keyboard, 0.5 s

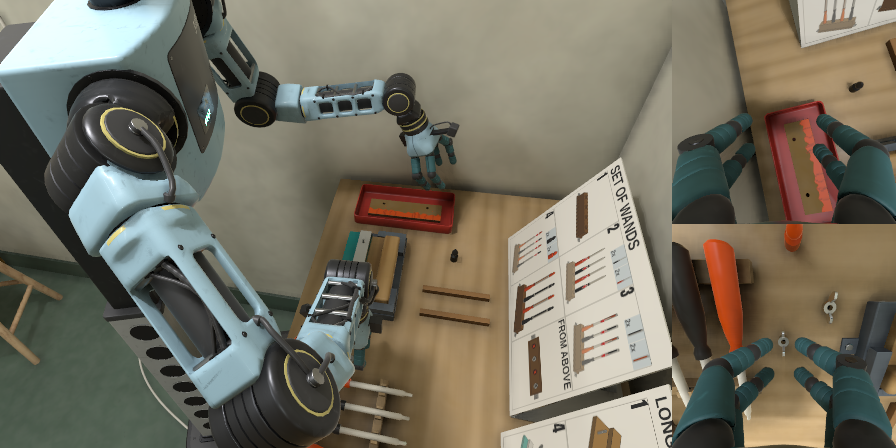R -23 794 415, 0 100 0, 23 0 97, 22, tips 19 -19 131, 19 19 131, -19 19 131, -19 -19 131. L 190 707 814, 44 89 -10, -45 12 -88, 66, tips 19 41 131, 19 -41 131, -19 -41 131, -19 41 131. Base. Camera 837, -5 73 68, 100 7 0

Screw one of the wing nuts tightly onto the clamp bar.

R> a8 f20 w2 x9 thumb 0 3 -1 index 0 -5 -1 middle 0 -5 -1 ring 0 5 -1
